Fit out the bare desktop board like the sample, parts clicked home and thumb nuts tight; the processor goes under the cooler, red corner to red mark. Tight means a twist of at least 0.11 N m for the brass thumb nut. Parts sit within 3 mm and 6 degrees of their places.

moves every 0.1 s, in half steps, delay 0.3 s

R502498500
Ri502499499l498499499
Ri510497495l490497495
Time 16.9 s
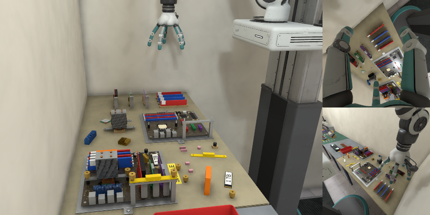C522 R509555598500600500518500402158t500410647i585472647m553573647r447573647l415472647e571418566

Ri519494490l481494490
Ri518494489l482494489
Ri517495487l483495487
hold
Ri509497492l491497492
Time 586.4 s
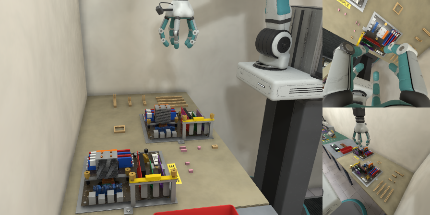C522 R517540515499600500522500598070t500457646i541486646m526535647r474535646l459487647e610457553

hold
hold
hold
hold
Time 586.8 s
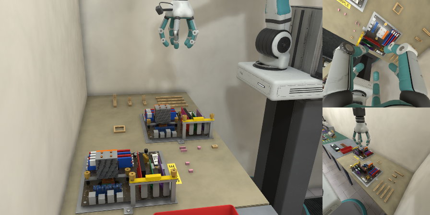C522 R517540515499600500522500598070t500457646i541486646m526535647r474535646l459487647e610457553

hold
hold
hold
hold
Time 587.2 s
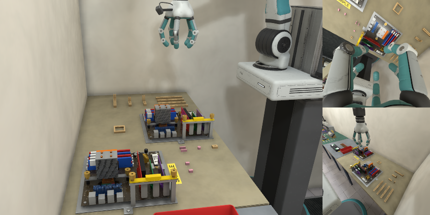C522 R517540515499600500522500598070t500457646i541486646m526535647r474535646l459487647e610457553

done
